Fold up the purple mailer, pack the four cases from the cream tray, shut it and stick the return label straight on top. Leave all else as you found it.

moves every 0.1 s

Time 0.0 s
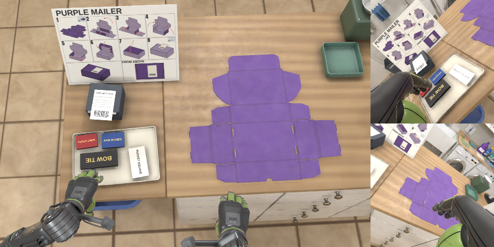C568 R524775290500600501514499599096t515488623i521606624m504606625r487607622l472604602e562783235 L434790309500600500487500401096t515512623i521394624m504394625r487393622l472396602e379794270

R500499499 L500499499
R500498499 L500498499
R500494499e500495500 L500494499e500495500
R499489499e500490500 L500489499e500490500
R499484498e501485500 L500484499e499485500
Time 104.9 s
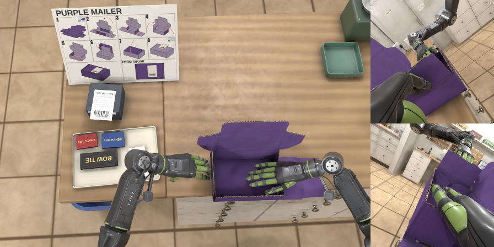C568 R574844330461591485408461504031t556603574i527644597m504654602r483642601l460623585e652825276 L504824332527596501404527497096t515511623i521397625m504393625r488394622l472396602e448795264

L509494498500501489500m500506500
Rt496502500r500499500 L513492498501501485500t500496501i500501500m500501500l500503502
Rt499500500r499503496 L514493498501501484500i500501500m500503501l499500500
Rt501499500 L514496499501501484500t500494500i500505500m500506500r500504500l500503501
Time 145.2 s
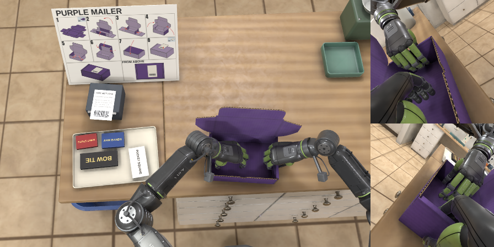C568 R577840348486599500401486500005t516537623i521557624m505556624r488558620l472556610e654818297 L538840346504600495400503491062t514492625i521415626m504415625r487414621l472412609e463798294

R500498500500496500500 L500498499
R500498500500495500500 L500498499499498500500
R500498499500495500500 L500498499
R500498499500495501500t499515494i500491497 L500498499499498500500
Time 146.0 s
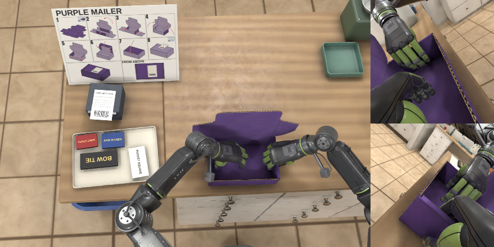C568 R576840348486599499402486489005t516537623i522557624m505556624r488558620l472555610e652817299 L538842347504600493401503487062t514492625i521415626m504415625r487414621l472412609e463799294

R501498499500500499500t499511497i499493498 L500511500499500500500
R501496499500501497500t500504499i500497499m500499499 L499509500496500500500
R502494499500502495500t500499500i500501500m500501500r500501500l500501500 L499508500494500499500
R502493500500503494500t500497500i500503500m500503500r500504500l500504500 L499508500493500498500
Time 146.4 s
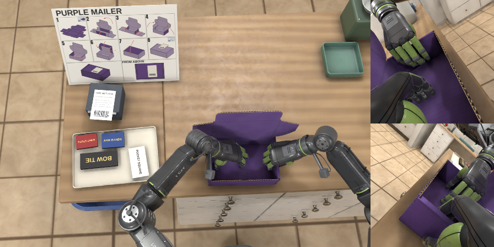C568 R577839347489599499401489490007t516537624i522559625m504558625r488558620l472556610e652816300 L538842347504599488401502487063t515492625i521415626m504415625r487414621l472412609e465799295

R503492500501503494500t500494500i500504500m500504500r500506500 L498508500493500498500
R503492500501503494500t500487501i500512500m500513500r500510501l500515500 L499507500492501498500t499500500
R503490500500503495500t500493501i500508500m500508500r500505501l500507500 L499507499493501498500
R502477500500502496500t500488500i499514499m500514499r500511501l499516499 L499507499495500498500m500500501
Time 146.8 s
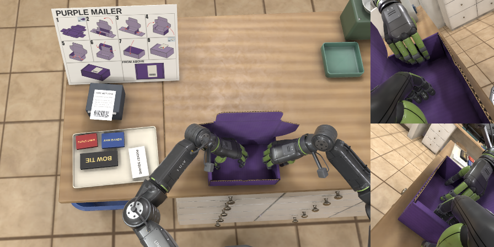C568 R578836347497600499400497495027t516527624i522569625m504569625r488567621l472567610e652813302 L538842348506598479401503487063t516492625i521415626m504415625r488414621l472412609e468799298

R503463499t499495500i499504500m500504500r500506500l501508499 Lt498499499m500499501
R507454498t499490500i500506500m500507500r500510500l501512500 Lr500499501
R512455498499502500500l501506500 Lt497499500
R512468501495508501500r500505500 L499507497m500499501
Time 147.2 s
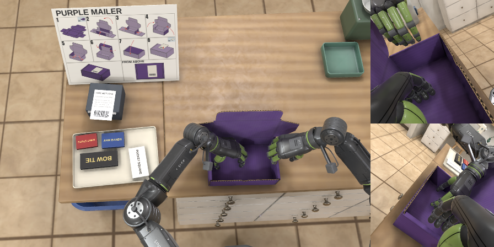C568 R581819347499600499400499496043t515518624i521577625m504576625r488576621l473579609e653805306 L538842348507597477401504486063t517492624i521415626m504415625r488414621l472412609e468799298

R510481505491515503500 Lm500499501
R509490506489520504500 Lt496499500
R509493507488521504500 Lr499499500
R508495507488521505500
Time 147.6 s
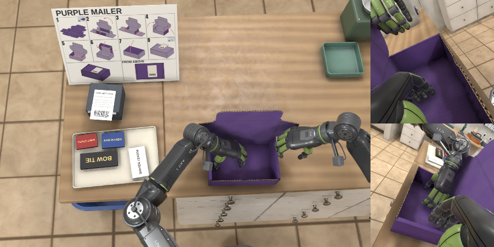C568 R585813349491598485403495523046t515516624i521577625m504577625r488578621l472580609e656804305 L538842348507597477401504486063t516492624i521415626m504415625r488414622l472412609e468799297

R508495507488522505500
R508495507487521504500 Lt496499500
R508494507488521504500 Lt495499500
R508495508488522504500
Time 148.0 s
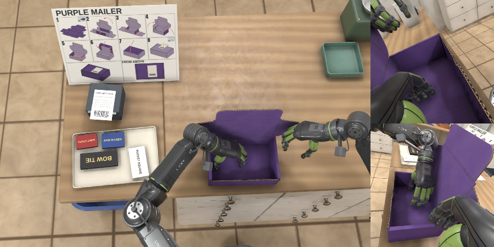C568 R588810351477593472415495553046t515516624i521577625m504577625r488578621l473580609e660805302 L538842348507597477401504486063t516492624i521415626m504415625r487414622l472412609e468799297

R509496508488521504500 Lt495498500m500498501
R509497508489519506500
R508497508491518507500
R508498508493516508500
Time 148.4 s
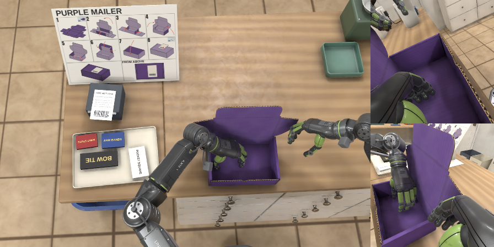C568 R592809355459585466435498576046t515516624i521577625m504577625r488578621l473580609e663807299 L538842348507597477401504486063t516492624i521415626m504414625r487414622l472412609e468799297

R507498508495514509500
R507498508496514509500
R507498508496514509500m499501500
R507499509496514510500
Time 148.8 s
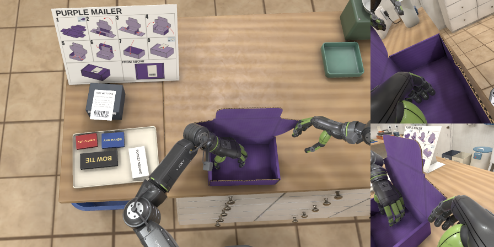C568 R594808359441575472453496588046t515516624i521577625m504577625r488578621l473580609e667810293 L538842348507597477401504486063t516492624i521415626m504415625r487414622l472412609e468799297

R507499509496514510500 Lt495498501
R506500509496514510500
R506500508496514509500 Lt494498500
R506499508495514509500 Lr501500500
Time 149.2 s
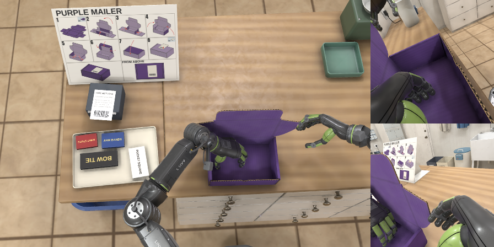C568 R597807363425564481473496596047t515516624i521577625m504578625r488578621l473580609e668814288 L538842348506597477401503486062t516492625i521415626m504415625r487414622l472412609e468799298

R505499508495514510500
R505499509496514510500
R505500508496513509500
R503500505497508505500
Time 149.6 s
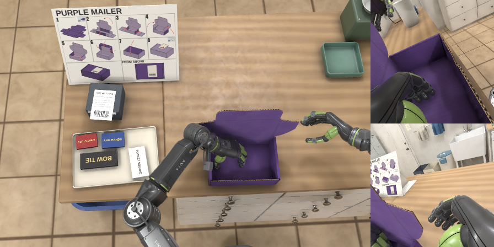C568 R600807367414551494493500600047t515516624i521577625m504578625r488578621l473580609e669818283 L538842348507597477401504486062t515492625i521415626m504415625r488413622l472412609e468799298

R501499501499503502500
hold
R499499499 Lt494499499
R499500503
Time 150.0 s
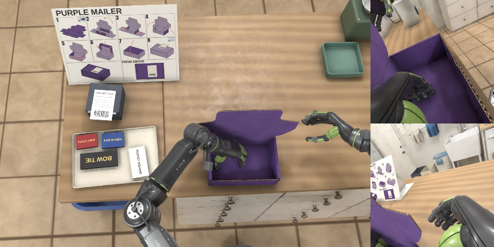C568 R600806368413549496496500600047t515516624i521577625m504578625r488578621l473580609e669818282 L538842348507597477401504486062t515492625i521415626m504415625r488413622l472412609e468799298

R498500521500501499500 L499509498m501498501
R496499540500502500500 L499511498t494498499
R487500541500502500500 Lr499501500
R478502531
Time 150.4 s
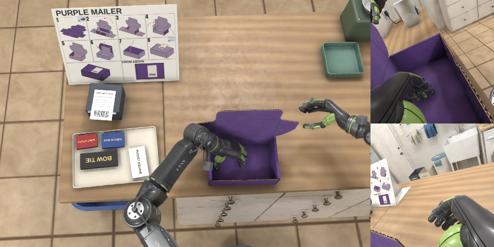C568 R598807381413549497497501600047t515516624i521577625m504578625r488578621l473580609e662816292 L538842348507597477401504486063t515493624i521415626m504415625r488414621l472412609e468799298

R470502513501501499500 Lm500497501
R469502496
R479501480
R491501472 Lt493497501
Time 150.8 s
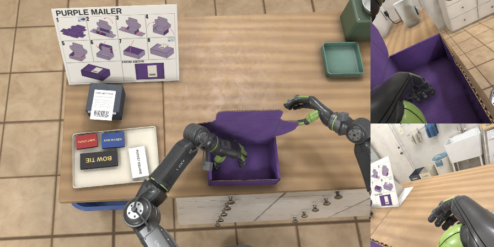C568 R587808381413550498498500600047t515516624i521577625m504578625r488578621l473580609e657818295 L538842348507597477401504486063t515492624i521415626m504415625r488414621l472412609e468799298

R493500471 Lm500497501
R488500472
R480500476499500500500t501498500
R473500481t502499500i500497500m500497500r500497500l500497500
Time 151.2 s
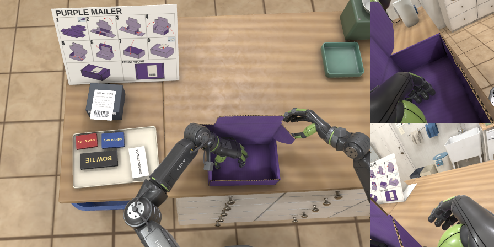C568 R583808370413550499499500600043t513520624i521577625m504578625r488578621l473580609e660821289 L538842348506597477401503486063t515492625i521415626m504415625r487414621l472412609e468799298

R469500489t502504500m500499500 Lm499496501
R470500496t503512498i499493499m500497499r500495500l500495500
R474500501t503523495i499488498m501494499r500496500l500496500 Lt494497499
R480500503t504529490i499484496m501491498r500496500l500496500
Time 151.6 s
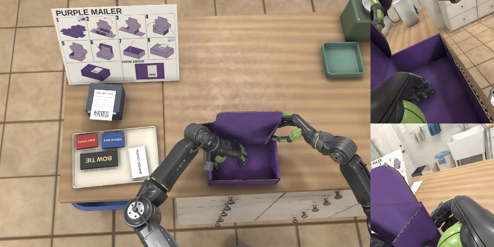C568 R571808367413549498498501600027t514531622i521570624m504575624r488574621l473575609e654823291 L538842348506597477401503486062t515492625i521415626m504415625r487414621l472412609e468799298

R487499504t503516495i500491498m500495499
R492499504t503510497i500492498m500494499r500494500l500494500
R495498503t501505500i500493499m500495500r500494500l500494500
R496499502t501506499i500492499m500494500r500494500l500494500
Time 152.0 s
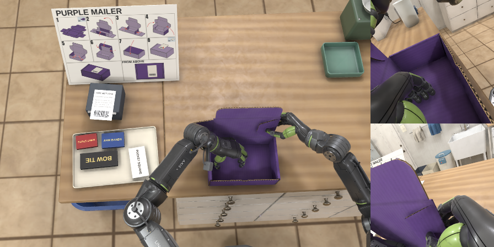C568 R568808369413549498498501600006t515544619i520562623m504566623r488568621l473570609e651823293 L538842348507597477401504486063t515492624i521415626m504415625r487414621l472412609e468799298

R496499502t502509497i500491498m500495500r500496500l500496500 Lm500496501r500500501
R495500501t502512495i500489497m500495499r500496500l500496500
R495500501t502513495i500489497
Rt503514494i500487496m500496499r500497500l500497500 Lt494496500
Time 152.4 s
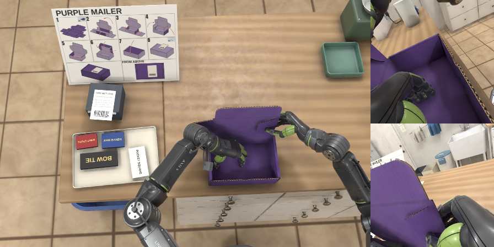C568 R567808370413549499499501600003t515544619i520561624m504562623r488563621l473565609e650823294 L538842348507597478401504486063t515492624i521415626m504414625r487414622l472412609e468799298

R496500500t503516493i500486495m500496499 Lm500496501
R496500500t503517493i500485495m500495499r500498500l500498500
R495500500t503518491i499484494m500494498r500498500 Lr501499501
R495500500t503520491i499483494m500493498r500497500l500498500
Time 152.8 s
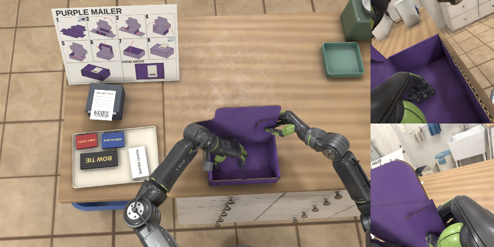C568 R567807370413549499499501600002t515545620i520561624m504561624r488561622l473562609e650823294 L538842348507597478401504485064t515493624i521415626m504414626r487415622l472412609e468799297

Rt503521490i499482493r500495498l500498500 Lr501499500
Lm500497501r501499500
hold
Lt494495500m500498501
Rt503516493i500486496m500495498r501497499 L499509496500502501500r500499500
Rt501506498i500495499m500498500r500499500 L498497496506503503500
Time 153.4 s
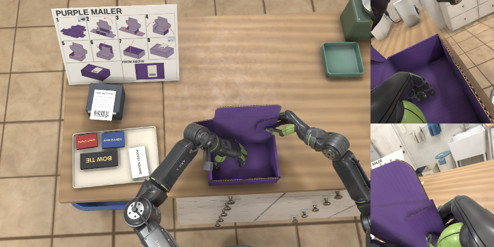C568 R567807371413549499499500600002t515544620i520561624m504561624r487560621l473560609e650823294 L538842348506597478401503486063t515492625i521415626m504413625r488414622l472412609e468799298

R495501498t500499500i500501500m500501500r500501500l500501500 L497481495511503505500
R497501496t499497500i500503500m500503500r500503500l500504500 L497462492512502504500t501500500m500500499
R500501495500500499500t499501499i500499499m500500499r500500499l500501500 L497450489510501502500t505496500i500504500m500506499r500504500l500506500
R503500495t500499500i500501500m500501500r500501500l500502500 L496450489507500501500t505497500m500510499
